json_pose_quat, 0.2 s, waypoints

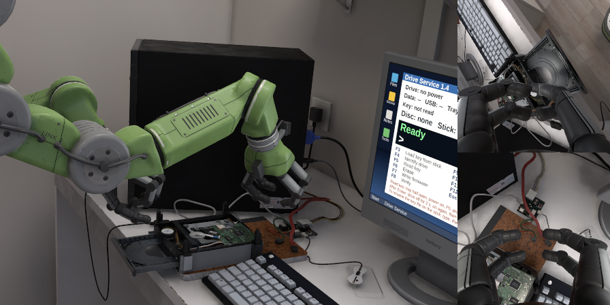R 666 -134 850, 45 15 -88, 46 -88 9, 29, tips 18 -25 131, 18 20 131, -18 20 131, -18 -20 131. L 392 -88 834, 42 -40 -81, -57 57 -59, 0, tips 0 0 146, 18 -11 108, -18 -11 108, -18 11 108. Camera -30 -1055 1304, 50 81 -30, 86 -50 7
{"right": {"position": [0.666, -0.134, 0.850], "rotation": [0.015, -0.939, -0.243, -0.244], "gripper": 0.029, "thumb": [0.018, -0.025, 0.131], "index": [0.018, 0.020, 0.131], "middle": [-0.018, 0.020, 0.131], "ring": [-0.018, -0.020, 0.131]}, "left": {"position": [0.392, -0.088, 0.834], "rotation": [0.124, -0.367, 0.878, -0.282], "gripper": 0.000, "thumb": [0.000, 0.000, 0.146], "index": [0.018, -0.011, 0.108], "middle": [-0.018, -0.011, 0.108], "ring": [-0.018, 0.011, 0.108]}}

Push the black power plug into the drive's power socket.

{"right": {"position": [0.674, -0.130, 0.840], "rotation": [0.023, -0.936, -0.286, -0.203], "gripper": 0.025, "thumb": [0.018, -0.021, 0.131]}, "left": {"position": [0.397, -0.110, 0.813], "rotation": [0.149, -0.328, 0.883, -0.300], "index": [0.018, -0.012, 0.109], "middle": [-0.018, -0.011, 0.109], "ring": [-0.018, 0.011, 0.109]}}
